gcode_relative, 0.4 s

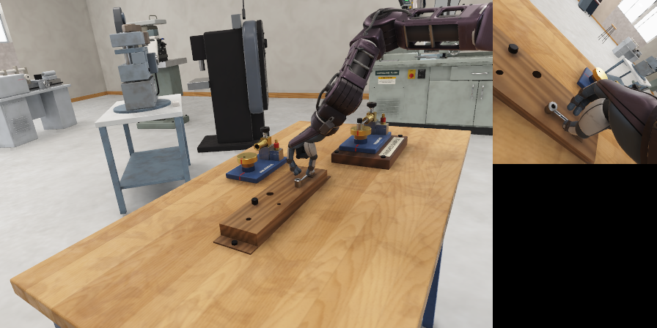R 502 -217 59, -1 1 -100, 90 -44 -1, 16, tips 13 25 104, 20 54 105, 5 54 105, -9 33 55, -18 33 50. Camera 504 569 379, 16 -92 -35, -99 -13 -10

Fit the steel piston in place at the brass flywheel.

G91 G1 X-0.4 Y0.0 Z-11.7 A0.0 B0.0 C0.0 S10.2
M100 (thumb) 0.2 3.1 -1.2
M100 (index) 0.0 -0.2 0.1
M100 (middle) 0.0 -0.4 0.0
M100 (ring) 0.1 0.2 -1.5
M100 (little) -0.3 0.0 -3.0
